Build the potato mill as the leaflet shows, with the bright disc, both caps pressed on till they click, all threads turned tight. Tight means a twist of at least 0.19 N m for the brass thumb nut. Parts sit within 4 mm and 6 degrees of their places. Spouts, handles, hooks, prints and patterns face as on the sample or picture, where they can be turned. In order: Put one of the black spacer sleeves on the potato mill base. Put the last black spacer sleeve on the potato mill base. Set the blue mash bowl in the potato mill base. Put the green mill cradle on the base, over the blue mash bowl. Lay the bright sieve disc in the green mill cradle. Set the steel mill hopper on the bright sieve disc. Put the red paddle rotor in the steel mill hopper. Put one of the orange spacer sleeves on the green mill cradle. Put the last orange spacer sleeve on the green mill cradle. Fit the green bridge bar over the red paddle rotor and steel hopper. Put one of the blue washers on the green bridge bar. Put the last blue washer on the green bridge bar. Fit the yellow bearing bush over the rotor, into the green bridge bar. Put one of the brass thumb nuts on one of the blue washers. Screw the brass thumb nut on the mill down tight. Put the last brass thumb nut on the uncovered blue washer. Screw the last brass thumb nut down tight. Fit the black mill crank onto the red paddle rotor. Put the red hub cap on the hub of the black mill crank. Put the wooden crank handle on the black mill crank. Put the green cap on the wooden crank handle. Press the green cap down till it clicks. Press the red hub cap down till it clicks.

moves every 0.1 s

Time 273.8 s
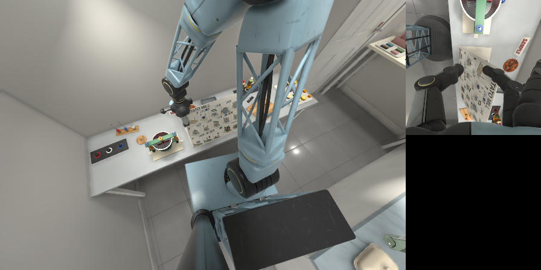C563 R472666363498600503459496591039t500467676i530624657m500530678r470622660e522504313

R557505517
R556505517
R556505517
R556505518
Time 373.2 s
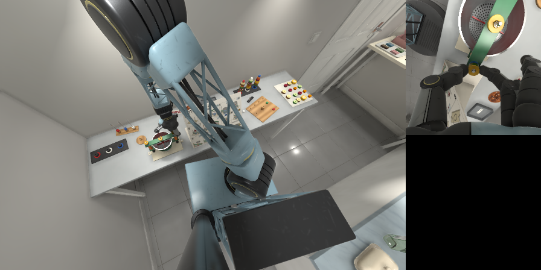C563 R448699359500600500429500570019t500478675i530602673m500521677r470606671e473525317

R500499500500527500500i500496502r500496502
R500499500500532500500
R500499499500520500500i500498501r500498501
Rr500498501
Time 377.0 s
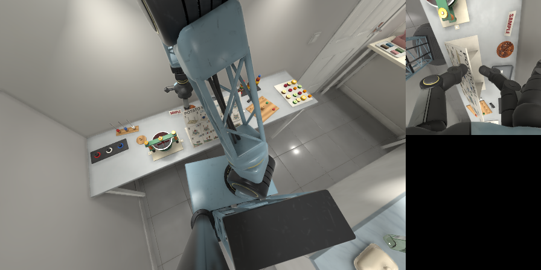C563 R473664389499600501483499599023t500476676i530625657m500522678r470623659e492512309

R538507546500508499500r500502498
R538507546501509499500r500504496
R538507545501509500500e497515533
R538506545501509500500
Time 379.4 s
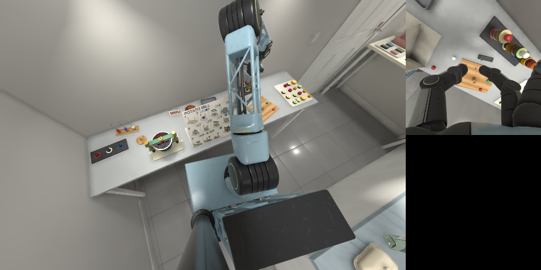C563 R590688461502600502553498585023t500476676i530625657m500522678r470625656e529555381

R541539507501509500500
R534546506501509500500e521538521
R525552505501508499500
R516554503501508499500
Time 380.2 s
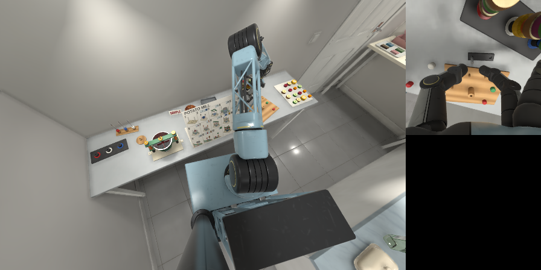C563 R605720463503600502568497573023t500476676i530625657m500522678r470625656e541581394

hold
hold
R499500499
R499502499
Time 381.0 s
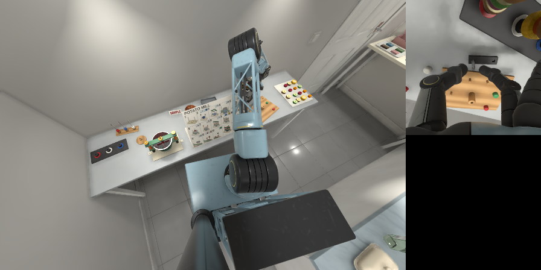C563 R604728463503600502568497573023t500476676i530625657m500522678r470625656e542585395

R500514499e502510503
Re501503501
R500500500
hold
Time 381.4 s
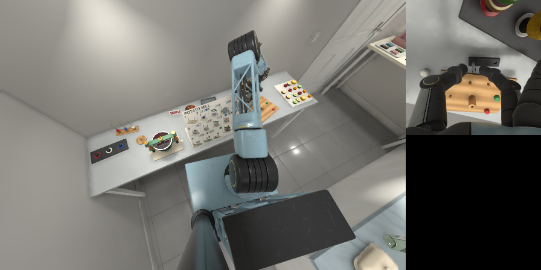C563 R604731463503600503568496573023t500476676i530625657m500522678r470625656e542587396

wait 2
Rt500502500m500499500
Rt500505500m500496500
Rt500505500
Rt500505500m500496500
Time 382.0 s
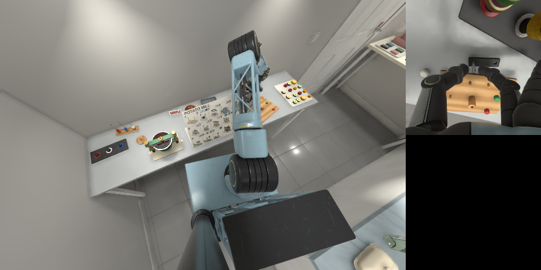C563 R604731463503600503568496573017t500479676i530625657m500520678r470625656e542587396

Rt500505500m500496500
Rt500505500m500496500
Rt500505500m500496500
Rt500505500m500496500
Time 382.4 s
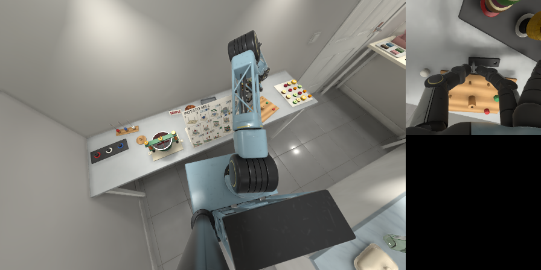C563 R604731463503600503568496573008t500484676i530625657m500516678r470625656e542587396

Rt500505500m500496500
Rt500501500m500499500
Rt500506497i500498502m500490496r500497503
Rt500513493i500494505m500479490r500493506
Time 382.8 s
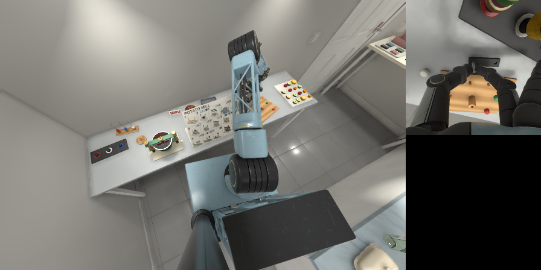C563 R604731463503600503568496573003t500487676i530624657m500514678r470624657e542587396

R500499500t500518490i500491508m500472485r500493506
R500491500t500517491i500492507m500473486r500492506
R500480500500499500500t500517492i500492506r500492506
R499464500500493500500i500492506r500492506
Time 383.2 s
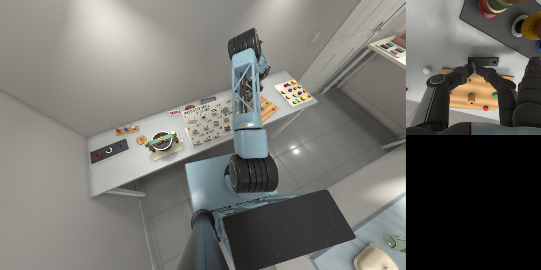C563 R604726463503600503567496574001t500488675i530613667m500513677r470615665e542585395

R497453499500487500500i500493505r500492505
R492444498500483500500m500473486r500492505e491459484
R485443497500482500500r500492505
R476445496500481500500i500501499r500492505
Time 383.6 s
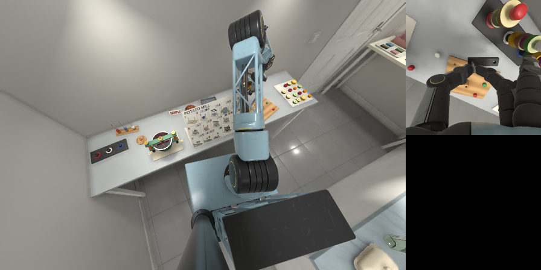C563 R600704462502600504548495587001t500488675i530606671m500513677r470605671e539569389

R468449494500481500500r500492505
R461455492500481500500
R454462491500480500500
R449470490500480500500e474468476
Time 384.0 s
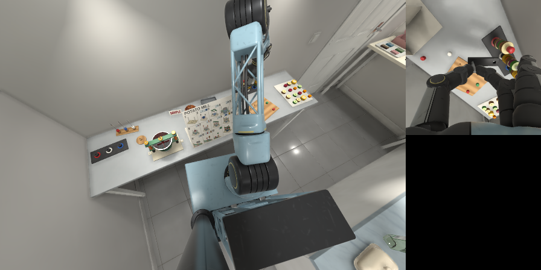C563 R587688459501600506526494596001t500488675i530603673m500513677r470599675e532551379

R445476490500481500500
R442481490500481500500
R442485489500481500500
R443486488500481500500
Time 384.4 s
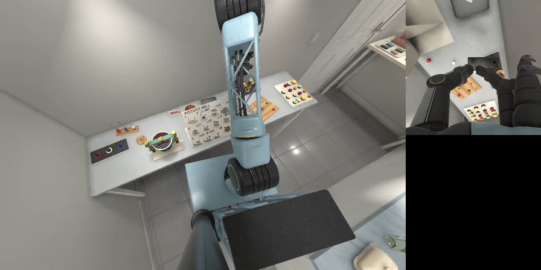C563 R562680455500600507496493600001t500488675i530603673m500513677r470598675e522541369

R442487488500481500500
R442486488500481500500e480483478
R443487485500481501500e481484477
R444487482500481501500
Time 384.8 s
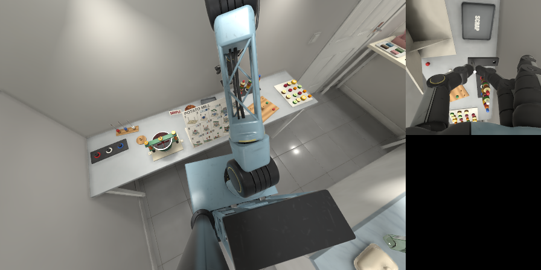C563 R538674449498600507470492595001t500488675i530603673m500513677r470598675e515533360

R445486479500481500500
R447486475500481500500
R448488471500481501500
R451488468500481501500
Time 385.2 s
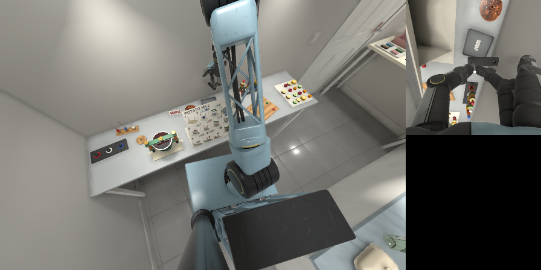C563 R517669439496600507446492583001t500488675i530603673m500513677r470598675e510525349

R452488466500481501500
R454488462500480500500e494482470
R456488459500481501500e495482469
R459489457500481501500
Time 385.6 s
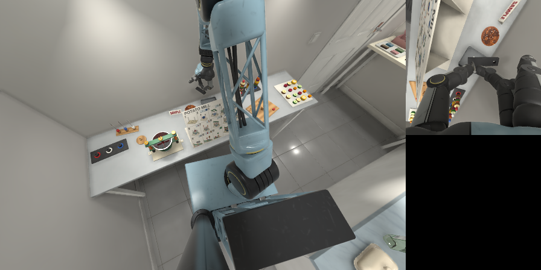C563 R499664424494600507425491566001t500488675i530603673m500513677r470598675e508518336

R461489456499481501500
R462490455499481500500
R462490454499481501500
R462490454500481501500
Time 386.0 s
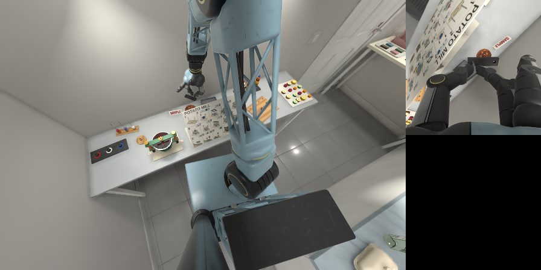C563 R483660405492600505410490543001t500488675i530603673m500513677r470598675e509511324

R462489455500481501500
R462489455500480501500
R462490454499481501500
R462490454499481501500
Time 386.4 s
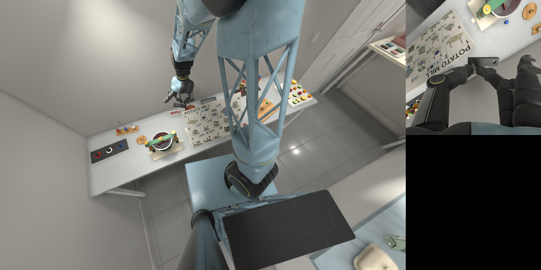C563 R467656387490599503402490518001t500488675i530603673m500513677r470598675e511506313

R461491454499481501500
R461495455499481501500
R462501455499481501500e494498485
R463511457500481501500
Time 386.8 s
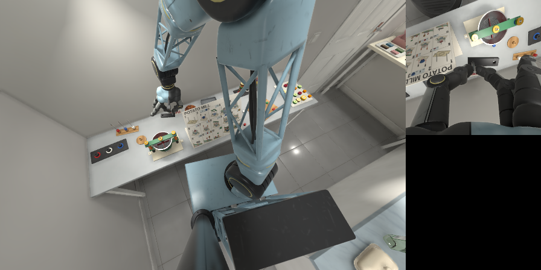C563 R452655369489599500401489491001t500488675i530603673m500513677r470598675e510504306

R465521459500481501500
R473534467499481501500
R481543478499482501500
R490541489499486501500
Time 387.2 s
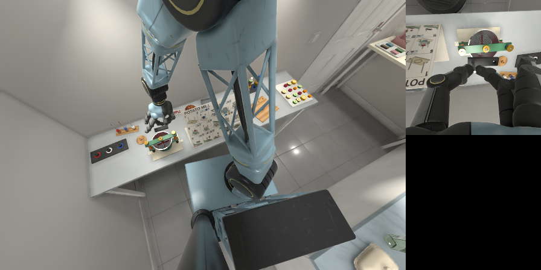C563 R442667357489599497406489469001t500488675i530603673m500513677r470598675e502508309

R496531495500490501500
R500516499
hold
R501500500
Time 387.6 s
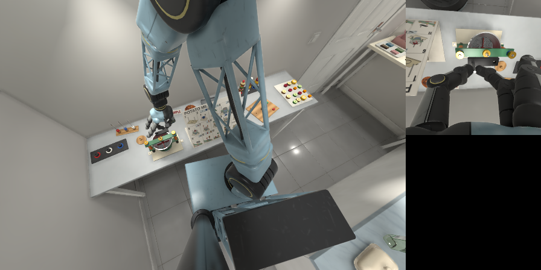C563 R441675356489599496409488460001t500488675i530603673m500513677r470598675e497511315

hold
hold
R500508500500501498500
R500516500501502497500t500516493m500472485
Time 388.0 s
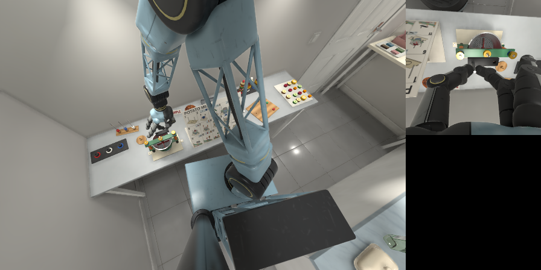C563 R441677356490599496408489461001t500488675i530603673m500513677r470598675e496512315

R499521499
R500519499501501499500
R501515499
R501511500
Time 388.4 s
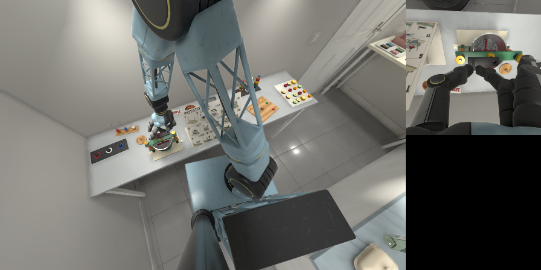C563 R441684356492600497408491462001t500488675i530603673m500513677r470598675e490516318

R500506500
hold
hold
R500500500
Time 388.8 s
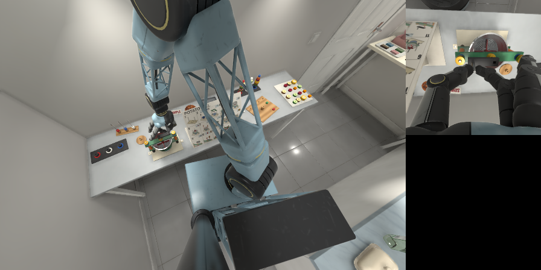C563 R441685356491600497408491462001t500488675i530603673m500513677r470598675e490516319

hold
hold
R501503500
R501507500
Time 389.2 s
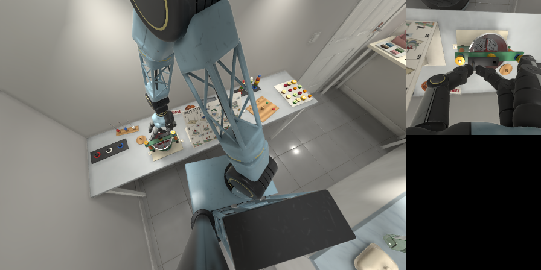C563 R441686356491600497408491462001t500488675i530603673m500513677r470598675e489517320

R500509500
R500509500
hold
R501502500
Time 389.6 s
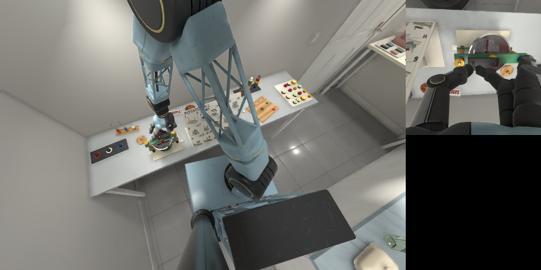C563 R441689356492600497408491462001t500488675i530603673m500513677r470598675e488518322

hold
R500500500499499500500
hold
hold
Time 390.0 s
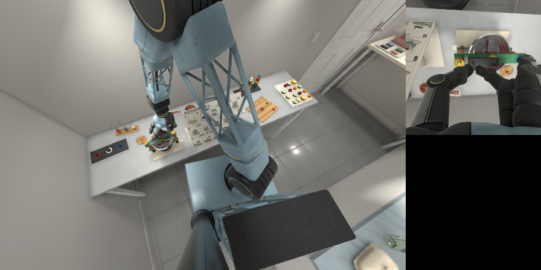C563 R441689356492600496408491462001t500488675i530603673m500513677r470598675e488519322

hold
Rt500511496i500504498m500480491r500501499
Rt500492505i500506496m500500502r500508495
Rt500457510i500512492m500538509r500518489
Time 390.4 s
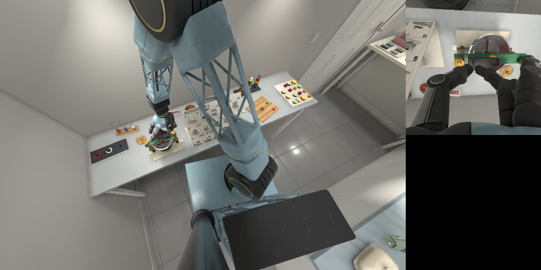C563 R441689356492600496408491462005t500485677i530607671m500514679r470602673e488519322

Rt500431504i500516487m500569503r500520487
Rt500431498m500562501r500519486
Rt500456493i500509492m500538495
Rt500476493i500507494m500523494r500505496
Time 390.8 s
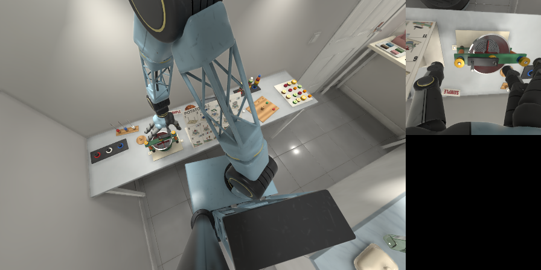C563 R441689356492600496408491462137t500418680i530621659m500578682r470623659e488519322

Rt500487495r500503497
hold
R501494501500501500500t500498498m500499499
R502484501500503500500t500504499m500493499
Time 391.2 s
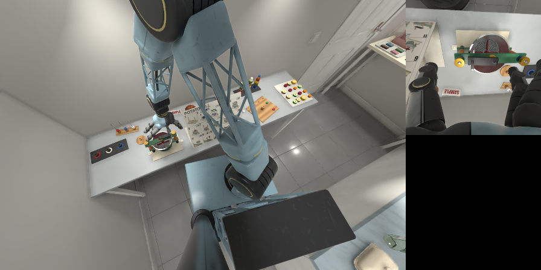C563 R441689356492600496408491462152t500409677i530624657m500589679r470624657e488518322

R507471502500505500500t500508499m500490499e515484479
R514459505501506500500t500510499m500490499
R525456509500507500500t500510499m500491499
R537461514500508499500t500508500m500490500
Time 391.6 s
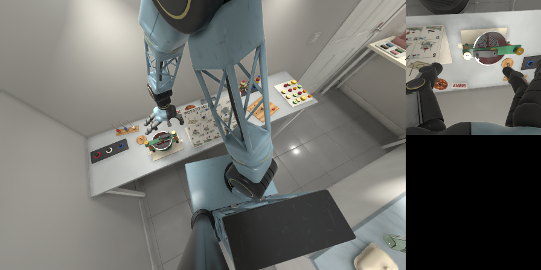C563 R446674358491600498405491469133t500420676i530625657m500576678r470624657e498510313

R548473519500509499500t500507500m500490500
R552483521500509499500t500506500m500489500
R554491522500508499500t500507499m500488500
R556497522500508499500t500507499m500488500
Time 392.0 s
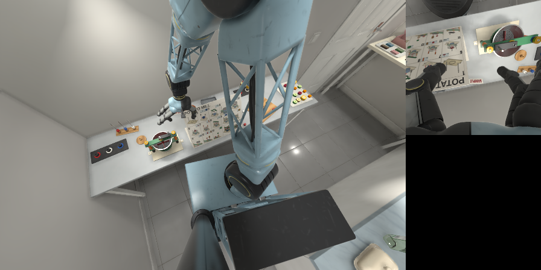C563 R469666367491600499402491482109t500429676i530625657m500562678r470624657e511505309

R556501522500508499500t500508499m500488500
R556503521500509499500t500508500m500488500
R556503522500509499500t500509500m500488497e512500507
R556503522500509499500t500509500m500488492
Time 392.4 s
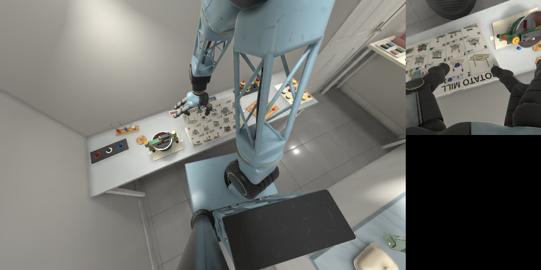C563 R492667375491600499401491494086t500438676i530625657m500547677r470624657e519504311

R556503521500508498500t500510500m500489487
R555503521500508498500t500510500m500490485
R556503522500509499500t500509500m500490489
R556503522500509499500t500509496m500490494
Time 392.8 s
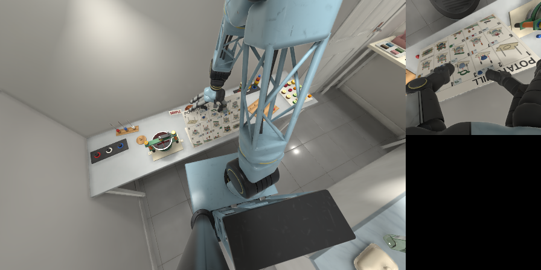C563 R514668384492600500401492506062t500448676i530625657m500533661r470624657e524505316

R556503521500509499500t500510491m500496498
R555502521500508499500t500511487m500496500
R555503522501508499500t500511485m500497500e510506518
R556503522501508499500t500511489
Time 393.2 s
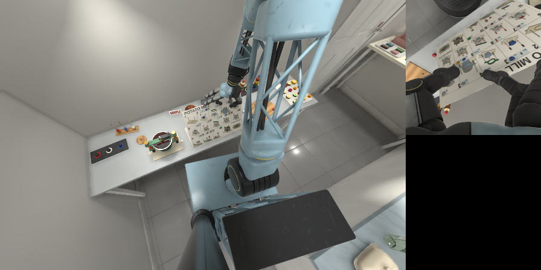C563 R536669392492600501402492518042t500462661i530625657m500528660r470624657e530507323

R556503522500509498500t500509494
R556503521500509498500t500507498
R556503522500509499500t500497504i500499501m500495498r500499501
R556503522500508499500t500494503i500501500m500499500r500501500
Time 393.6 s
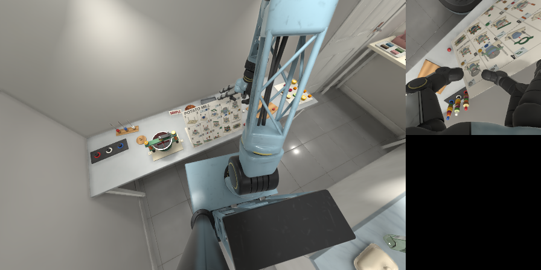C563 R559670401494600501405493530034t500467659i530624657m500525659r470624657e536510332

R556503522500508499500t500498500
R555503521500508499500t500504498m500502501e515513524
R555503521501509499500t500503498e516514524
R555503522501509499500i500499501e518515524
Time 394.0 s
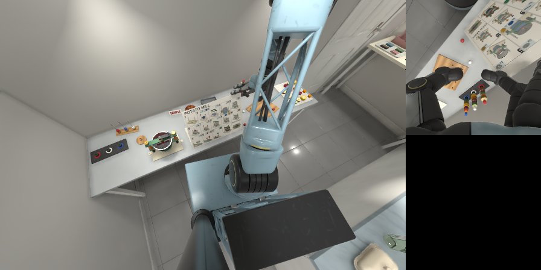C563 R582672410495600502409494541035t500468658i530625656m500526660r470624658e543516342

R556503522500509499500t500503500e521517523
R556503522500508499500t500505499i500497502m500495498r500499500e521519524
R556503521500508499500t500502500i500499500m500501500r500501499e522519523
R555503521501509499500t500502499m500498499r500501499e523520523
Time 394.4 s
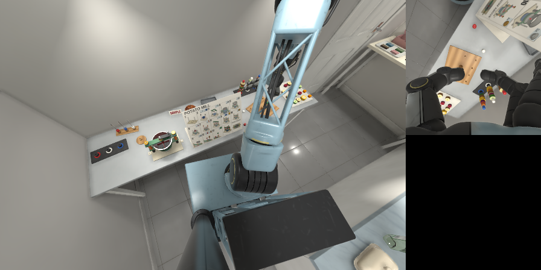C563 R601673417495600502413495550030t500471658i530623658m500524659r470621660e552523352

R556503521501509499500t500501500i500502498m500502501e524522522
R555503522500508499500r500504497
R555504522500508499500i500501500
R555507522500508499500r500502498
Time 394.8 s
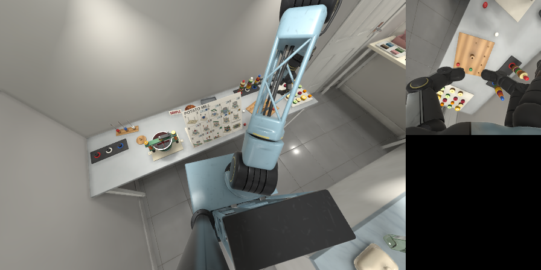C563 R626674427496600502421496561031t500471658i530625656m500526660r470624657e562533361

R555513520501509499500
R552520520501509499500e529535524
R547529518501509499500e527539524
R540538516500508499500
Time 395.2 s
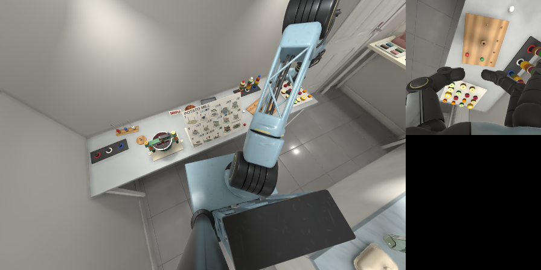C563 R647683435497600502429496570031t500471658i530625657m500526660r470625657e574547370

R532547513500508499500
R524552509501508499500
R514557506501508499500
R507559503501509499500e511539517
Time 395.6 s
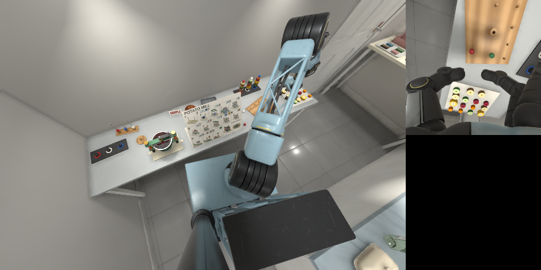C563 R656704438497600502437497578031t500472658i530625657m500526660r470625657e584564378

R502560501500509499500e507539517
R500558500501508499500e506538515
R499551499501507499500e506532511
R499539499501505499500
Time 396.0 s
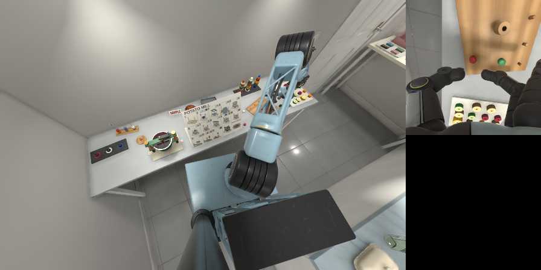C563 R656726438498600502447497584031t500472658i530625657m500526660r470625657e587580384

R499523500500503499500
R499510500
hold
R499500500501500500500
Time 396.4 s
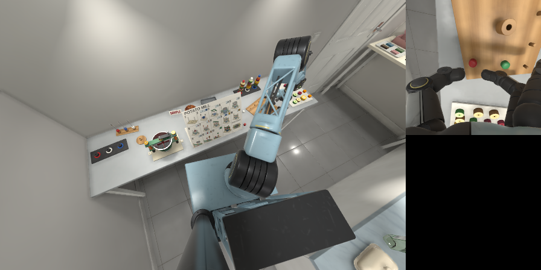C563 R656730438499600502448498585031t500472658i530625657m500526660r470625657e588584385

hold
hold
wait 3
R499499500
hold
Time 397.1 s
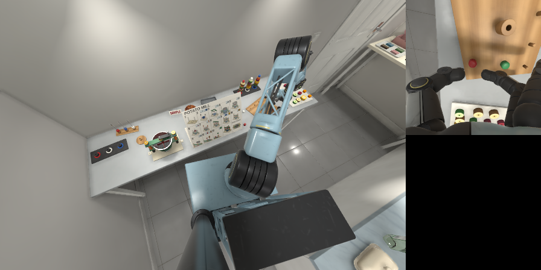C563 R656731438499600502448497585031t500472658i530625657m500526660r470625657e588584385

hold
hold
R500507500
R500515500
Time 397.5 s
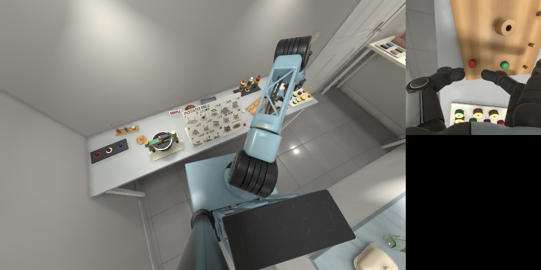C563 R656732438499600502448497585031t500472658i530625657m500526660r470625657e588584385

R500521500
R500520500
R500516500
R500511500
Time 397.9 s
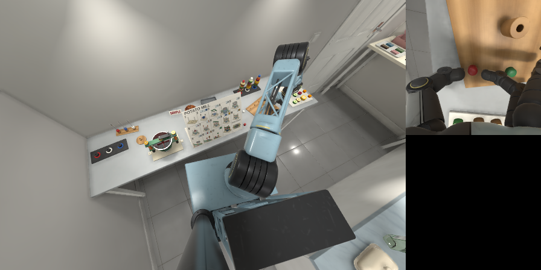C563 R656739438498600502448497585031t500472658i530625657m500526660r470625657e590590386

R500506500
hold
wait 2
Rt500504500m500497500
Rt500507500m500493500
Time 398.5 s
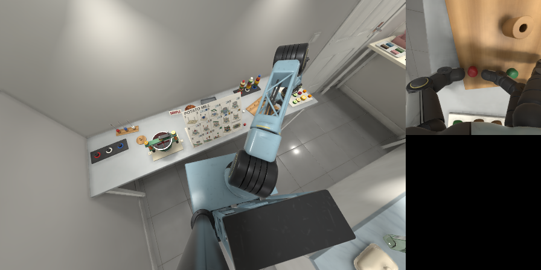C563 R656741438499600502448497585030t500472658i530625657m500525660r470625657e590591386

Rt500510500m500490500
Rt500504500m500496500
Rt500500499i500499501m500498499r500497502
Rt500500499i500495504m500497498r500493506
